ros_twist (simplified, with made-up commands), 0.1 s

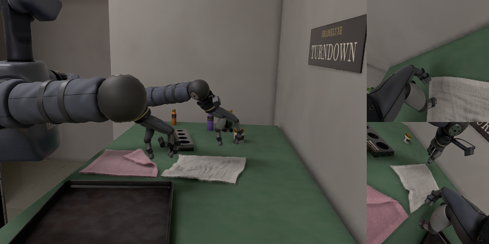R 453 -28 88, 4 1 -100, 97 22 4, 45, tips 15 17 125, 24 77 125, 6 77 126, -10 40 66, -21 39 59. L 705 110 85, 5 1 -100, -97 -22 -5, 45, tips 15 -17 124, 24 -77 125, 6 -77 125, -9 -40 66, -21 -39 60. Base. Camera 405 -1006 404, 12 97 -21, 99 -12 1

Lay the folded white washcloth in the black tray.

right_twist: {linear: {x: 0.125, y: 0.000, z: 0.024}, angular: {x: 0.01, y: -0.01, z: -0.58}}
right_gripper: {position: 0.046}
right_thumb: {thumb_x: 0.000, thumb_y: 0.000, thumb_z: 0.000}
right_index: {index_x: 0.000, index_y: 0.000, index_z: 0.000}
right_middle: {middle_x: 0.000, middle_y: 0.000, middle_z: 0.000}
right_ring: {ring_x: 0.000, ring_y: 0.000, ring_z: 0.000}
right_little: {little_x: 0.000, little_y: 0.000, little_z: 0.000}
left_twist: {linear: {x: -0.108, y: 0.061, z: 0.033}, angular: {x: 0.01, y: -0.02, z: -0.58}}
left_gripper: {position: 0.046}
left_thumb: {thumb_x: 0.000, thumb_y: 0.000, thumb_z: 0.000}
left_index: {index_x: 0.000, index_y: 0.000, index_z: 0.000}
left_middle: {middle_x: 0.000, middle_y: 0.000, middle_z: 0.000}
left_ring: {ring_x: 0.000, ring_y: 0.000, ring_z: 0.000}
left_little: {little_x: 0.000, little_y: 0.000, little_z: 0.000}
cmd_vel: {linear: {x: 0.000, y: 0.000}, angular: {z: 0.00}}
